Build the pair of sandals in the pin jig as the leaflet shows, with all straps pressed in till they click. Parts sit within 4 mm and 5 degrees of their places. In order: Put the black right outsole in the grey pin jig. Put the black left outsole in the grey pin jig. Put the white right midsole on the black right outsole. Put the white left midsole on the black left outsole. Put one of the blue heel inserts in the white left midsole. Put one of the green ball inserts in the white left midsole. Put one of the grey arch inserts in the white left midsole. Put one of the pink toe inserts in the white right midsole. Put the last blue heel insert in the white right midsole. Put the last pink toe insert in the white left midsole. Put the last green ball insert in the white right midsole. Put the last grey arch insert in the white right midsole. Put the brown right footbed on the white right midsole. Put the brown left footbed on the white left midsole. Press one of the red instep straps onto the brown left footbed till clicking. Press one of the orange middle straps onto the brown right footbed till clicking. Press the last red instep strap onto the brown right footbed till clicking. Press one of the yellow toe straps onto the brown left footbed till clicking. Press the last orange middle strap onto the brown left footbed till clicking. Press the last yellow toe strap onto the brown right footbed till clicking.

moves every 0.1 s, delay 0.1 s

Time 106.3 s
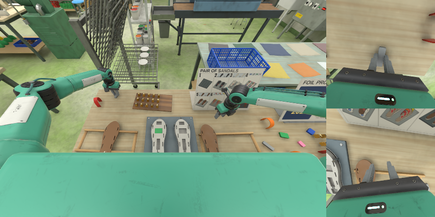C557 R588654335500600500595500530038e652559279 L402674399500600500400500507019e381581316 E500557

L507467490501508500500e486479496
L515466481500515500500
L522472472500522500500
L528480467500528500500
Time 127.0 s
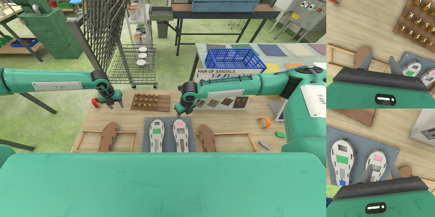C557 R529647334500600500588500547050e617567320 L429640345501600500598499517052e357548297 E500557

B505451481
B506444478
B506437476
B507434475
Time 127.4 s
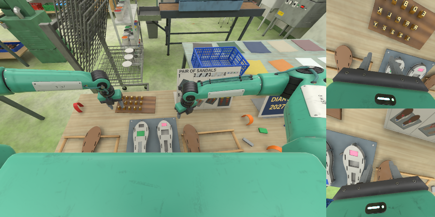C557 R529648334500600500588500547050e614567320 L429640345500600500598500517052e353548296 E500557

B507431473
B507431473
B506433473
B506436475
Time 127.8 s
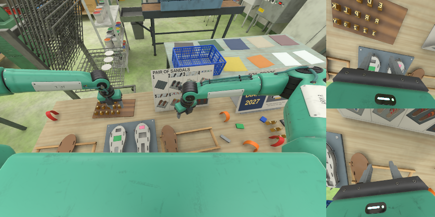C557 R528648334500600500588500547050e612567320 L428640344500600500598500517052e352548295 E500557

B506442477
B506449480
B505457483
B504467487
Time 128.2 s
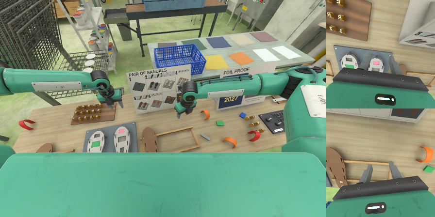C557 R528648334500600500588500547050e613567320 L428640344500600500598500518052e353548296 E500557

B502478491
B501489495
B501494497
B504489495
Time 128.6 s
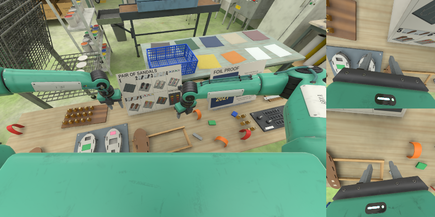C557 R528648334500600500588500547050e616567320 L427640344500600500598500518052e355548297 E500557

B509479492
B513468487
B516459483
B518450479
